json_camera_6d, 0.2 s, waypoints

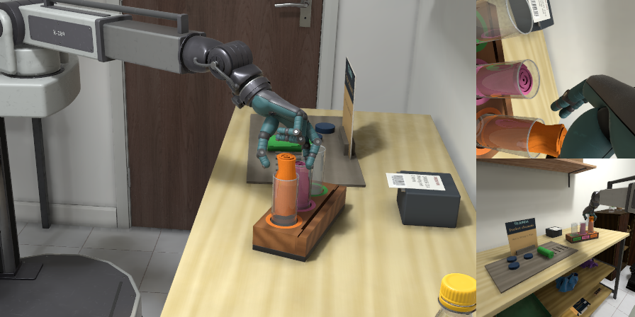R 95 6 1315, -1 96 -28, 100 0 -1, 67, tips 15 6 122, 24 88 123, 7 88 123, -8 30 76, -18 32 66. Base. Camera 668, 2 -93 -38
{"arm": {"position": [0.095, 0.006, 1.315], "rotation": [0.013, 0.280, 0.960, 1.000, 0.005, -0.015], "gripper": 0.067, "thumb": [0.015, 0.006, 0.122], "index": [0.024, 0.088, 0.123], "middle": [0.007, 0.088, 0.123], "ring": [-0.008, 0.030, 0.076], "little": [-0.018, 0.032, 0.066]}, "base": [0.000, 0.000, 0.000]}

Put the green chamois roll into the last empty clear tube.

{"arm": {"position": [0.093, -0.004, 1.312], "rotation": [0.012, 0.280, 0.960, 1.000, 0.005, -0.014], "gripper": 0.068, "thumb": [0.015, 0.006, 0.122], "index": [0.024, 0.089, 0.123], "middle": [0.007, 0.088, 0.123], "ring": [-0.008, 0.032, 0.078], "little": [-0.018, 0.033, 0.071]}, "base": [0.000, 0.000, 0.001]}
